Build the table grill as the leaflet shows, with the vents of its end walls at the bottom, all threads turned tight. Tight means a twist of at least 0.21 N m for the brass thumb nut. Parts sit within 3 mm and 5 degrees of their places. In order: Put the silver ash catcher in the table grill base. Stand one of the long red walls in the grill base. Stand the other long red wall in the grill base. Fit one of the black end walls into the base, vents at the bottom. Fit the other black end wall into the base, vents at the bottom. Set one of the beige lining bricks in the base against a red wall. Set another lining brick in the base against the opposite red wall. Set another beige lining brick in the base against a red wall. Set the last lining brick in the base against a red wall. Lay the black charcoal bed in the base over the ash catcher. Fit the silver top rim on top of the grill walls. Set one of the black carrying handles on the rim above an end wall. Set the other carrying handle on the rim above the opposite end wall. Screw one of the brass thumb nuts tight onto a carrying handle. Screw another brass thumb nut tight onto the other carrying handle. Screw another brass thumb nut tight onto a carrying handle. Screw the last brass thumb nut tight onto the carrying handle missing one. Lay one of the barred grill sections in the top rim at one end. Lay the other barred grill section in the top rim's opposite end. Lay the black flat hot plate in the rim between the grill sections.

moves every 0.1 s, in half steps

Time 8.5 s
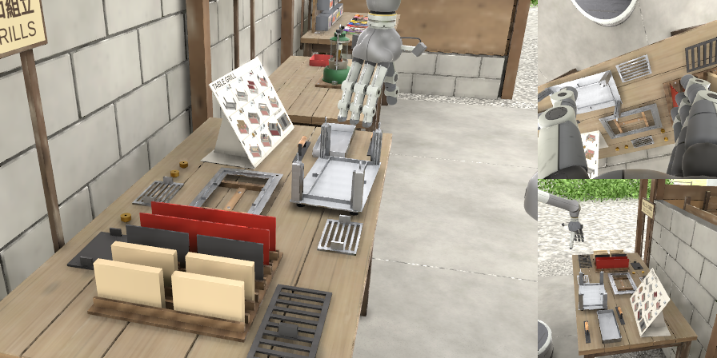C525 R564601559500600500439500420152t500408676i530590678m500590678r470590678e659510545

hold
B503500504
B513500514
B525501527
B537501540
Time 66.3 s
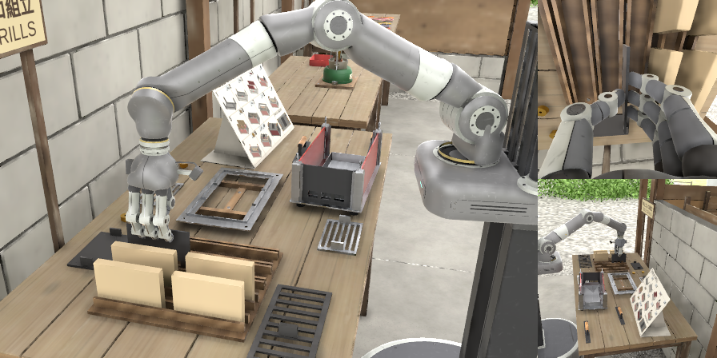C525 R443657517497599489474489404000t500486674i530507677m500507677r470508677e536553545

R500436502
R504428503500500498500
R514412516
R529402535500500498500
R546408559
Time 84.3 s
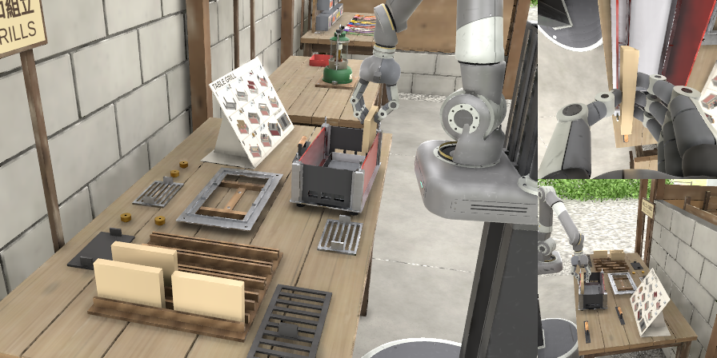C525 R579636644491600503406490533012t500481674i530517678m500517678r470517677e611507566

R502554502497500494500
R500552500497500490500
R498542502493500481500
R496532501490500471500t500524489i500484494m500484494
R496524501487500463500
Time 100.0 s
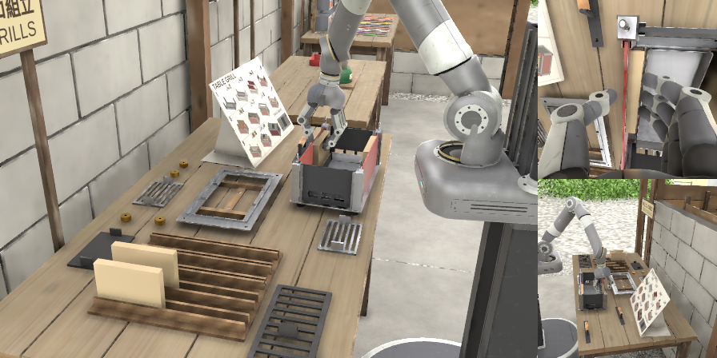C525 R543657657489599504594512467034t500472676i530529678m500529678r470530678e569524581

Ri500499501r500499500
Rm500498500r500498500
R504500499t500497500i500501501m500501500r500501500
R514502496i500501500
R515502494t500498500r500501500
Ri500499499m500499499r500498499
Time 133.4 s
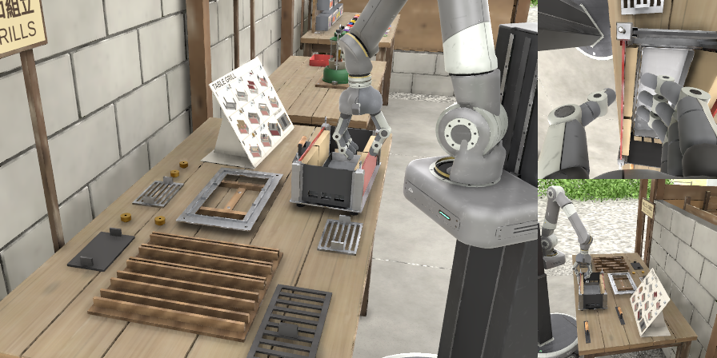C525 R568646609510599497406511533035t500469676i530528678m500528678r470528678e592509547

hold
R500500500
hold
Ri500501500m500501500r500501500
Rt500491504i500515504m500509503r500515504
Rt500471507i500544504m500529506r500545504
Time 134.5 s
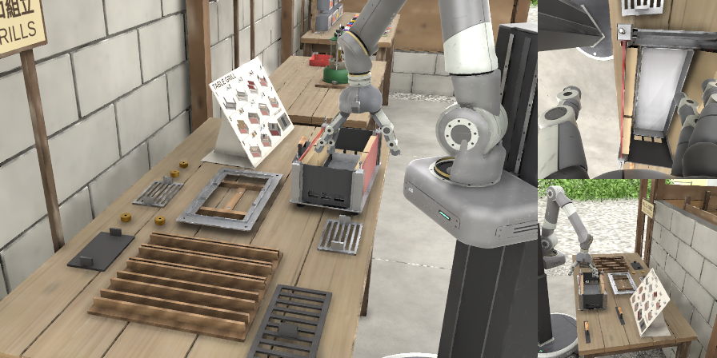C525 R568645609511599497406511533152t500411677i530615664m500589678r470616664e593509547

Rt500495498i500509493r500510492
R500496500t500502499i500507494m500496500
R498476498t500511500m500488500
R489454491t500511500
R466442472t500510499m500490499
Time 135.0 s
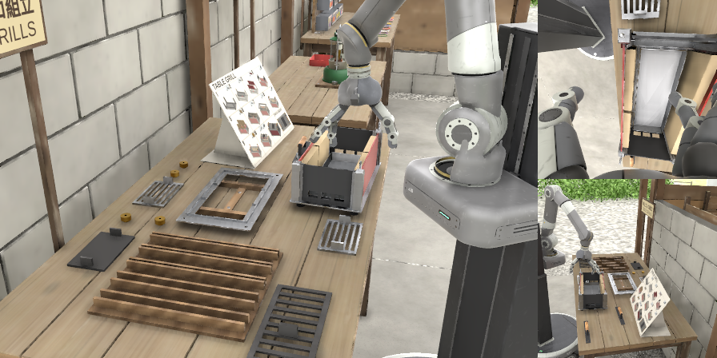C525 R566638608510599497406511533136t500419677i530624657m500578678r470624657e596508544

R441444449t500508499m500489499
R421470432t500507500m500489500
R412500425t500506500m500488500
R409518421498506500500t500507499m500487500
R413526416500514502500t500507499m500488500
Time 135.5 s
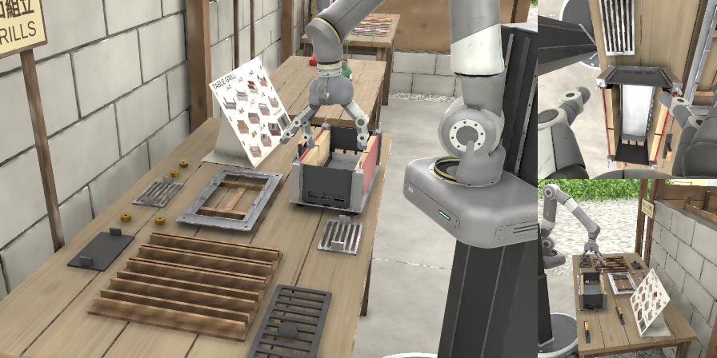C525 R543635588511599497407511536107t500429676i530624657m500559678r470624657e597507538

R421528407501526504500t500508500m500488500
R429530402501536506500t500509500m500488500
R439530399503546508500t500509500m500488500
R446530394503550508500t500510500m500488500
R458526391503552508500t500510500m500488500
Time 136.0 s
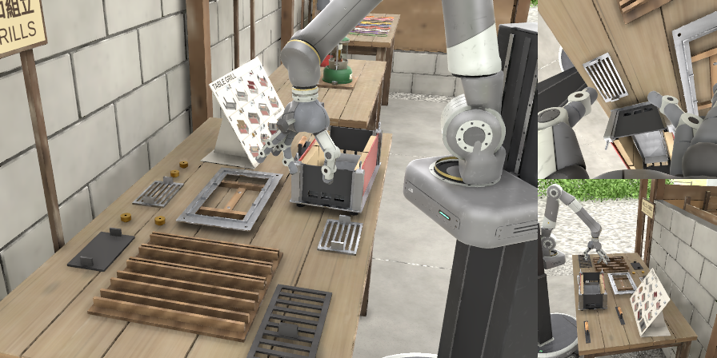C525 R526643560505600497428506569077t500441676i530624657m500542678r470624657e591508535

R466526393503552508500t500510500m500488500
R473524397503552506500t500510500m500495500
R477524400504550503500t500511500m500495500
R481522400504550503500t500512500
R483522399505548505500t500512500m500498500
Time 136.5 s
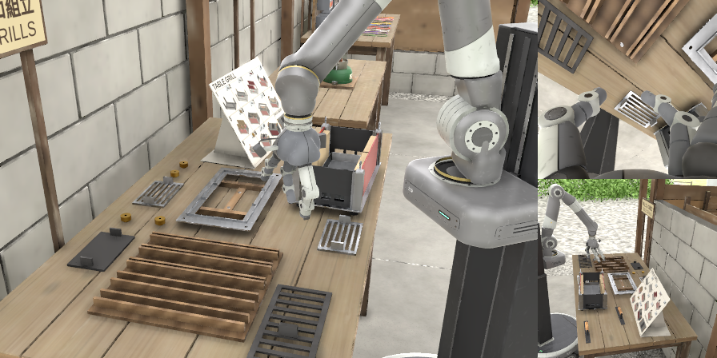C525 R519650531501600501469499595052t500456676i530624657m500532678r470624657e587509530

R485520399504548503500t500512500
R484520395504548501500t500506499i500499502m500489498r500498502
R484522393504546501500t500503500i500501500m500499500r500501500
R487524387504544501500t500503500m500502500
R489522382504542501500t500502500
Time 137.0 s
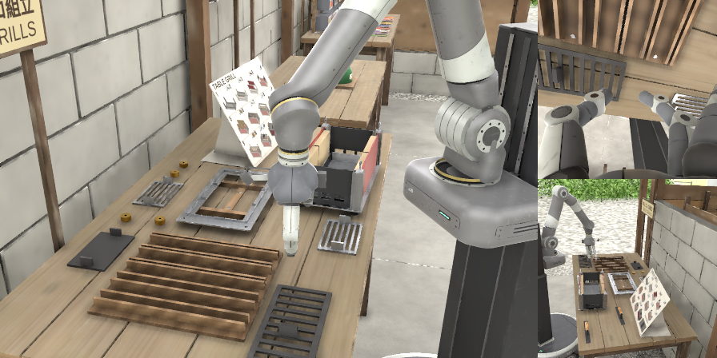C525 R515656501501600507513493599041t500465676i530625656m500530678r470625657e577512519

R491522380504532499500i500499501
R493522380502520500500e461526449
R493524382
R492528388498502500500
R493532414
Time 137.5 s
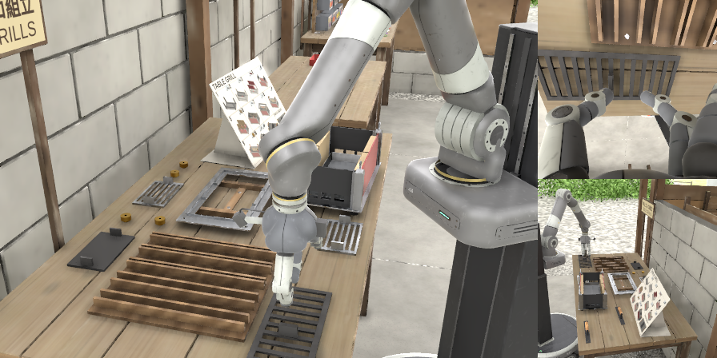C525 R513663469503600509525491596042t500466676i530625657m500531678r470624658e567520503

R495536448
R499524478
hold
R500500500
hold
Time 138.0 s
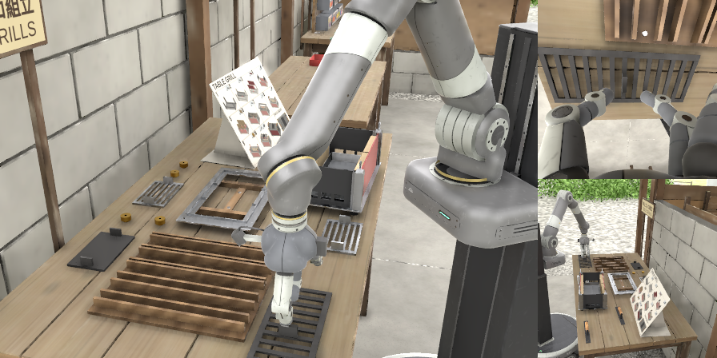C525 R513667464503600508525492596042t500466676i530625657m500531678r470624658e563524498

Rt500502500m500498500
R500514502t500505500m500496500
R500530502
R498542500500502502500t500505500m500496500
R498546500t500505500m500496500
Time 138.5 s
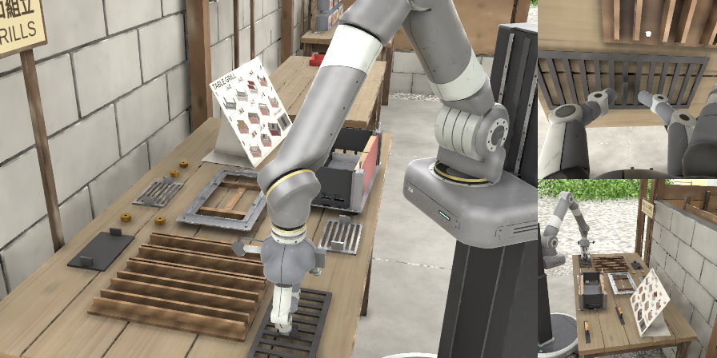C525 R513674464502600508526492596032t500471676i530625657m500527678r470624658e560526496

R502540500498500500500t500505500m500496500
R500528500t500505500m500496500
R500514502t500505500m500496500
Rt500505500m500496500
Rt500505500m500496500
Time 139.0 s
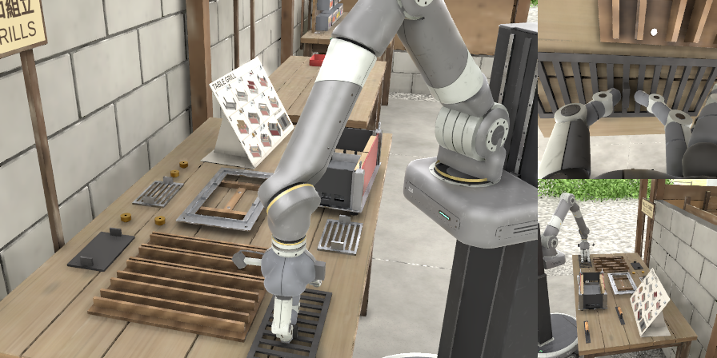C525 R513679465502600507526493596019t500478676i530625657m500521678r470624658e557530493

Rt500505500m500496500
Rt500505500m500496500
Rt500505500m500496500
R500500500t500499500m500496500
Rm500496501
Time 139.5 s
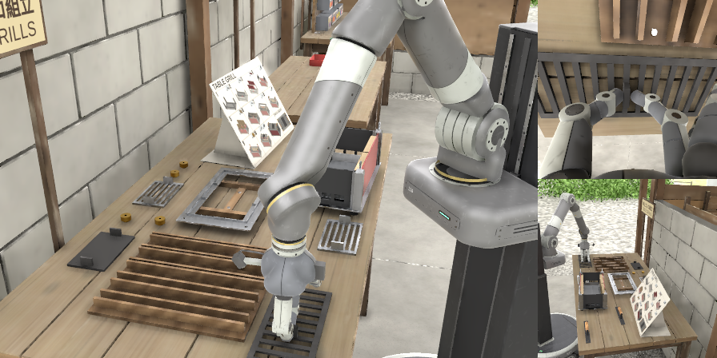C525 R513679464502600507526493596010t500481676i530625657m500515678r470624658e557529493

Rm500496501
Rm500495500
Rm500494500
Rt500503499m500494498r500501499
Rt500514494i500497503m500479489r500498501
Rt500524489i500493506m500465478r500495504
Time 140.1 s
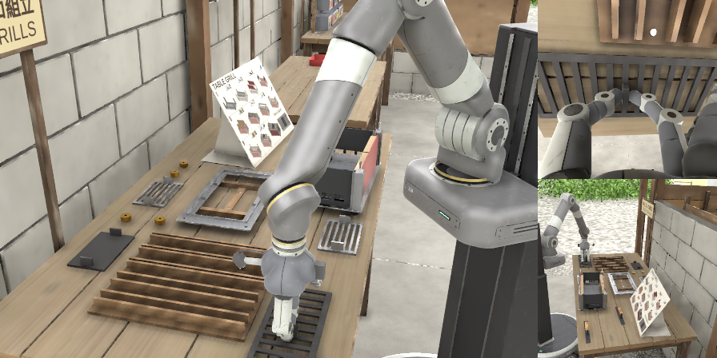C525 R513679465502600507526493596005t500482675i530624658m500510678r470622659e557529493

Rt500528486i500491508m500460473r500492506
Ri500492506r500493505
Ri500492506m500460474r500496503
Ri500494505r500499501
hold
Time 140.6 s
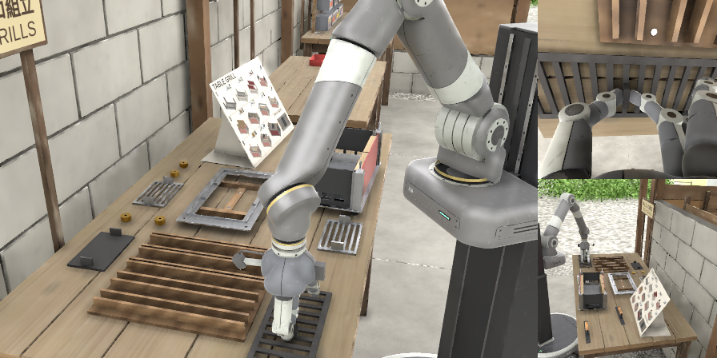C525 R513680465502600507526493596003t500483675i530609670m500510678r470608670e557530493

hold
Ri500498501r500499500
Ri500496502
R500496498i500495503
Ri500495503r500495503
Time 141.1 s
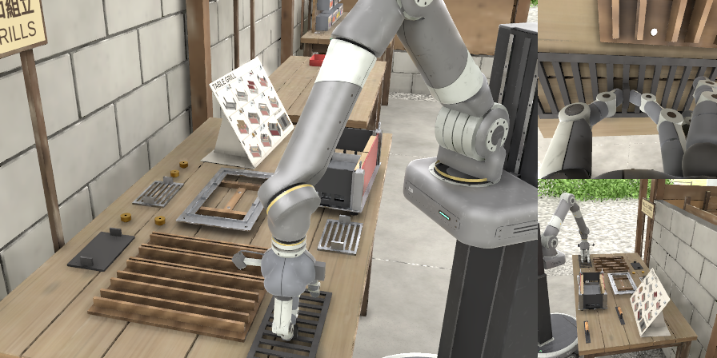C525 R513680465502600507526493596003t500483675i530605672m500510678r470607670e557530493

Ri500495503r500493504
hold
hold
R500472500i500499500r500497501
R500442502
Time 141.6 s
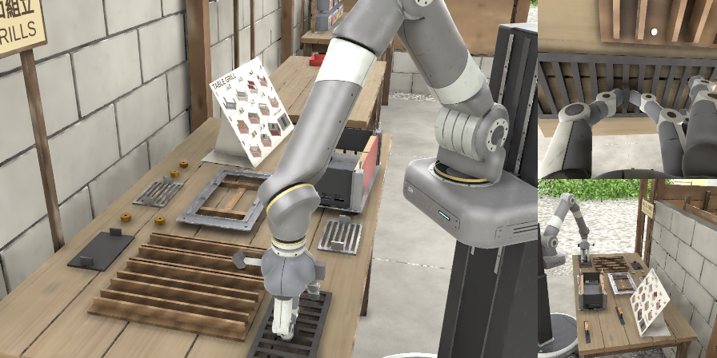C525 R513678464502600507526492596003t500483675i530600675m500510678r470600675e558529494

R500410512
R497384525i500497501r500497501e555448553
R495376541e561448563
R494384561502502500500e561454563
R493404584i500497501r500498501e558464559
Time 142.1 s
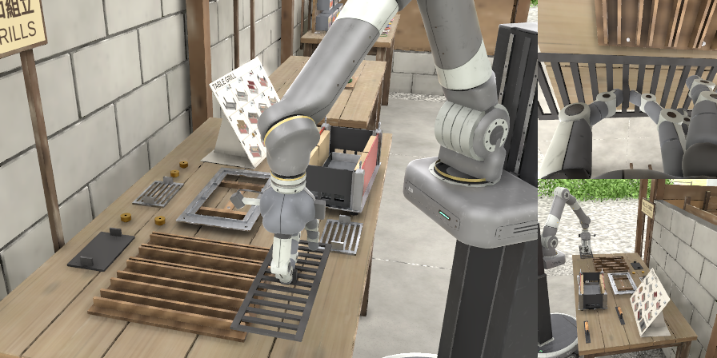C525 R512650473502600507526493596003t500483675i530597675m500510678r470596676e573515508

R489422600
R488440612
R489454618500502500500
R490468622
R492476624
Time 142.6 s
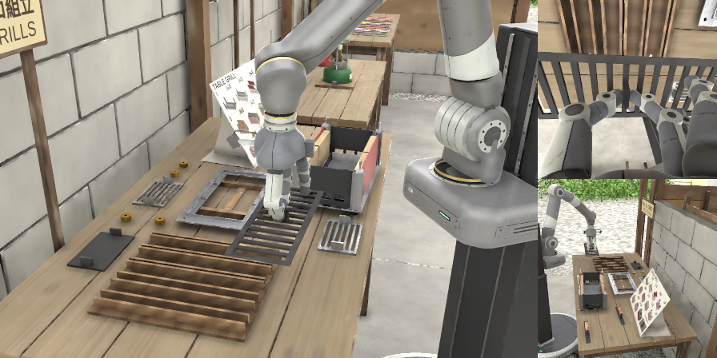C525 R509635504502600507527493596003t500483675i530594676m500510678r470594677e585509521

R496480626
R502480627502502500500
R512480625
R518480623502502500500
R522480622
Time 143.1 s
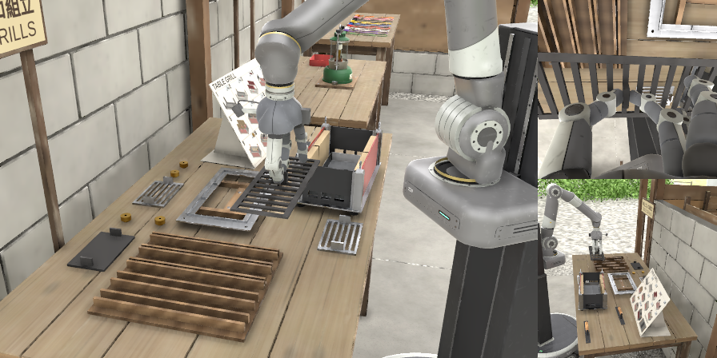C525 R510631539502600507529493596003t500483675i530594676m500510678r470594677e591508529

R526478622
R534478621502502500500
R537478618
R541480618500502500500
R545480617
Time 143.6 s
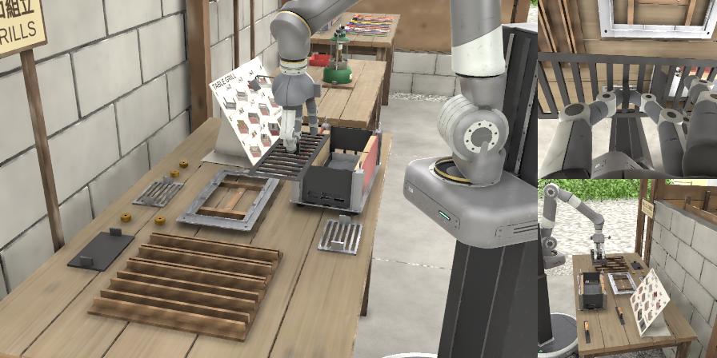C525 R520626572502600506530493595003t500483675i530594676m500510678r470594677e596507533

R553480614502502500500
R558478609
R562478607
R566480604502502498500
R570486604
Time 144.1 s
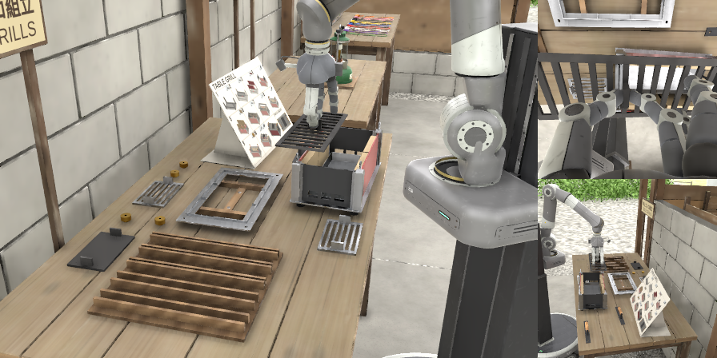C525 R536622603502600507531493595003t500483675i530594676m500510678r470594677e597507537

R572496602
R569514598
R566534592502502500500
R552562574
R537582552
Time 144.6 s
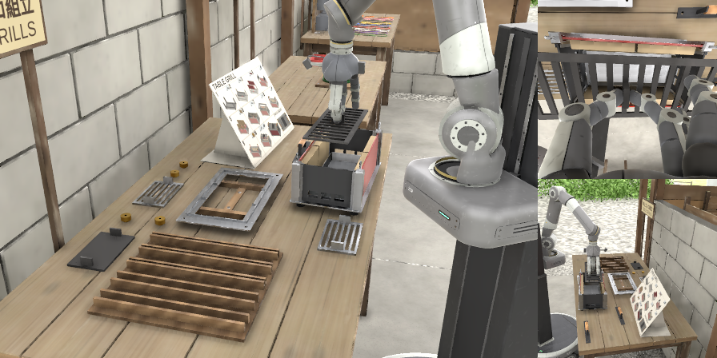C525 R554630629502600507532493595003t500483675i530594676m500510678r470594677e586510547

R520578528
R507558509
R502528498
hold
hold
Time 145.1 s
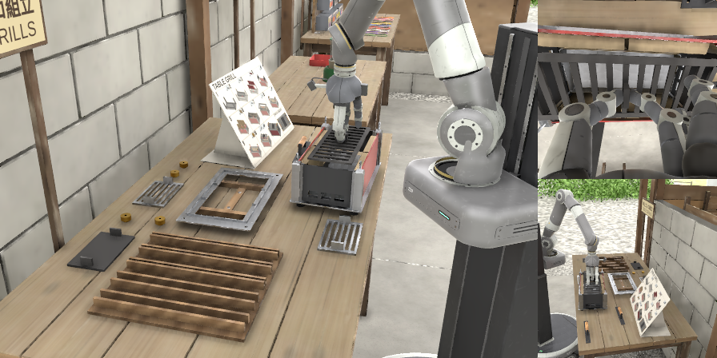C525 R557644633503600507532492594003t500483675i530594676m500510678r470594677e578514553

hold
hold
hold
hold
R500496498
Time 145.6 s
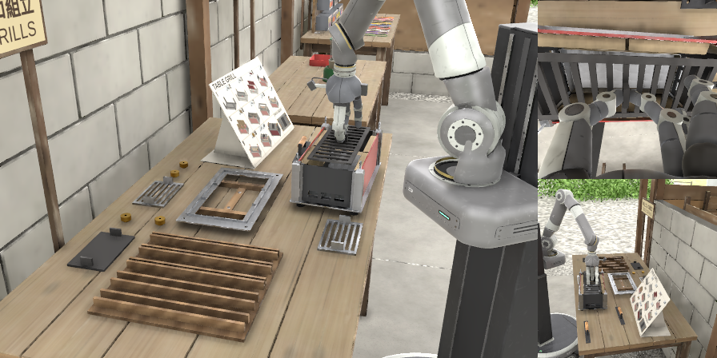C525 R557644633503600507532492594003t500483675i530594676m500510678r470594677e578514553

hold
hold
R500496500
hold
R500502500
R500514500502502500500
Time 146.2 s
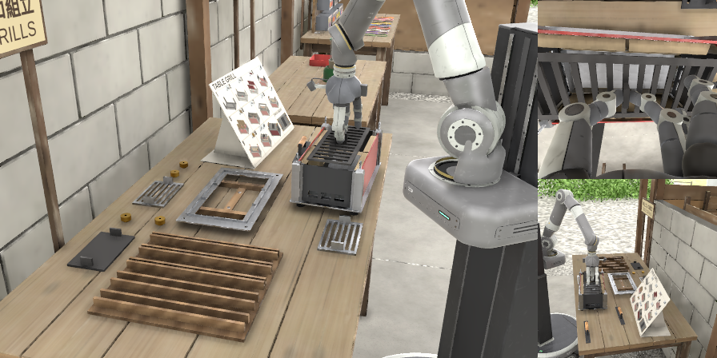C525 R556645633503600507532492594003t500483675i530594676m500510678r470594677e578514554

R500530502
R500542500
R500554500
R500564500
R502560500
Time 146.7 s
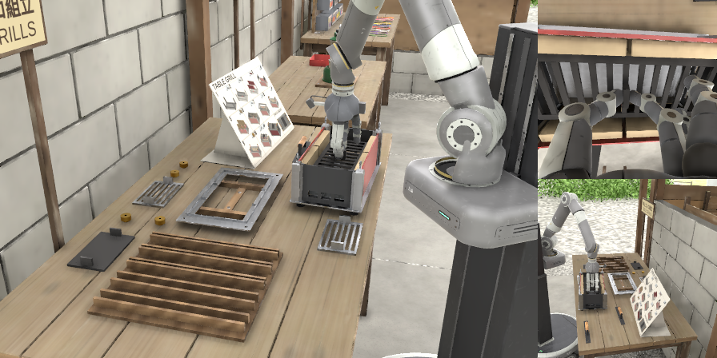C525 R556659633503600508533491594003t500483675i530594676m500510678r470594677e571520560

R502544498e487518528
R502524498e496510519
R502506498e499504506
Re502500500
hold
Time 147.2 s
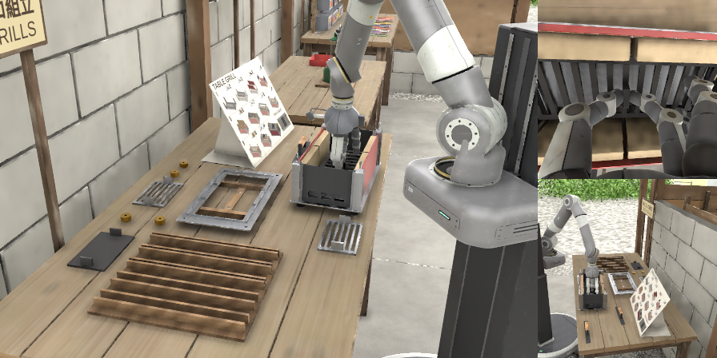C525 R557666633503600508533491594003t500483675i530594676m500510678r470594677e568522564

hold
R500500500t500514494m500478489
Rt500501500m500499500
R500498500t500498500m500501500
R500498500t500497500m500502500
Rt500497499m500503499
Rt500492500i500509496m500511499r500509496
